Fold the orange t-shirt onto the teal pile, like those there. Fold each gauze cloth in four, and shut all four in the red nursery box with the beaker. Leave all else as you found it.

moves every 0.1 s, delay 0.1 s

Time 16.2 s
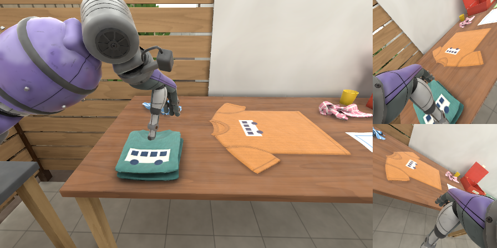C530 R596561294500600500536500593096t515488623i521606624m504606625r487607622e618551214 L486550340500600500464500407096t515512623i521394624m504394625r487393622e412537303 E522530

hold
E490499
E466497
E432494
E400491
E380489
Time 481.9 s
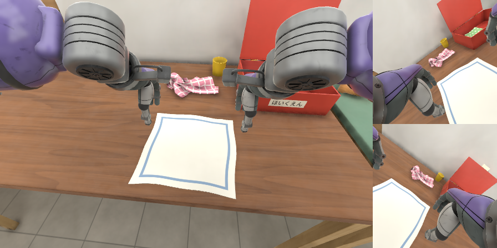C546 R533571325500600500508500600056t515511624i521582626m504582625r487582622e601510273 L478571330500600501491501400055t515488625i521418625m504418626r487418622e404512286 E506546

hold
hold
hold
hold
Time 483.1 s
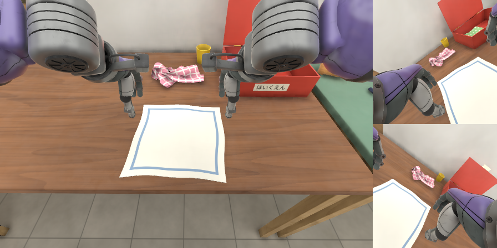C549 R523570329500600500499500600056t515511624i521582626m504582625r487582622e596509283 L468570328500600500501500400055t515488625i521418625m504418626r487418622e398511276 E500549

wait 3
R499508500 L499508501
R499516501500501500500 L498516502500501500500
R498527501500502500500 L497527504500502500500
R497533501500502500500 L496533505500502500500
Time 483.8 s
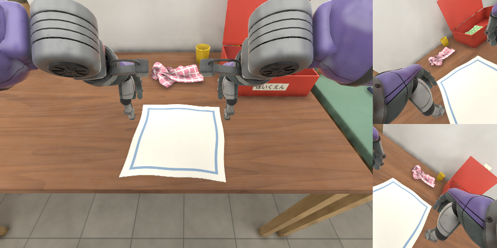C549 R523573329500600500499500600056t515511624i521582626m504582625r487582622e595511284 L468573329500600500501500400055t515488625i521418625m504418626r487418622e398513276 E500549

R497535501500502500500 L496535504e499515503
R497532501 L497532504500501500500
R498530500500501500500 L498530503500502500500
R498527500500501500500 L498527502
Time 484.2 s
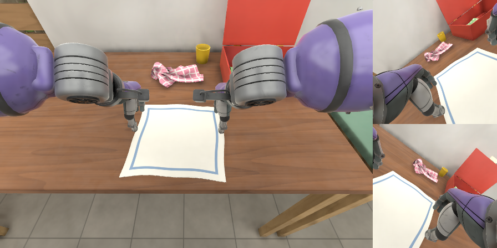C549 R522585329500600500502500600056t515511624i521583626m504582625r487582622e593518287 L466585330500600500499500400055t515488625i521418625m504418626r487418622e398519277 E500549

R499524500 L498524502
R499522500501501500500e496509504 L499521501
R500518501 L500518501
R500516500 L500516500
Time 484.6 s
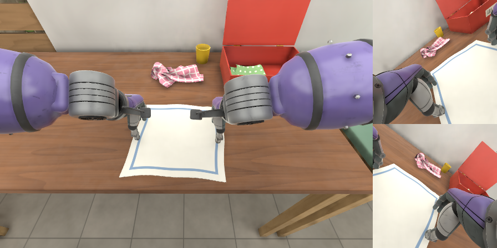C549 R521597329500600500503500600056t515511624i521583626m504582625r487582622e591523289 L465597331500600500497500400055t515488625i521418625m504418626r487418622e398525278 E500549

R500512500 L500513500e500504501
R500509500 L500510500e500501501
R500506500 L500506500
R500506500 L500505500
